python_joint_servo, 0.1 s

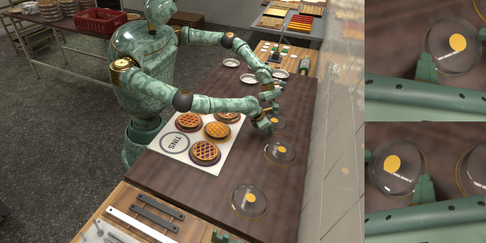R joints 96 9 -96 48 -107 47 -4, 753 -22 27, 53 37 -76, 57 -82 0, 0. L joints 104 21 -112 58 -87 38 -9, 752 125 29, 53 -35 -77, -56 -83 -1, 0. Torso joints 244. Base. Camera 741 -938 790, -34 67 -66, 89 45 0
right.servo_j([1.670, 0.149, -1.682, 0.840, -1.868, 0.812, -0.078])
right.gripper.move(0.000)
left.servo_j([1.808, 0.373, -1.962, 1.011, -1.524, 0.660, -0.159])
left.gripper.move(0.000)
torso.move(0.244)
base.move(0.000, 0.000, 0.000)

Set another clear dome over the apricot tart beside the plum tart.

right.servo_j([1.672, 0.148, -1.679, 0.842, -1.863, 0.814, -0.083])
left.servo_j([1.810, 0.370, -1.958, 1.014, -1.520, 0.662, -0.163])
